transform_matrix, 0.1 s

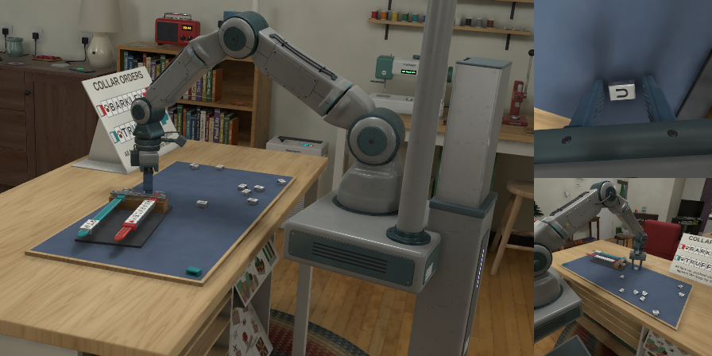R 646 22 22, -1 -1 -100, -64 77 0, 42. Camera -403 1466 601, 42 -86 -28, -89 -45 6
matrix: -0.766 -0.643 -0.006 0.646 -0.643 0.766 -0.010 0.022 0.011 -0.004 -1.000 0.022; gripper: 0.042

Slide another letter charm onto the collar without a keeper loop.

matrix: -0.766 -0.643 -0.006 0.646 -0.643 0.766 -0.010 0.022 0.011 -0.004 -1.000 0.021; gripper: 0.020
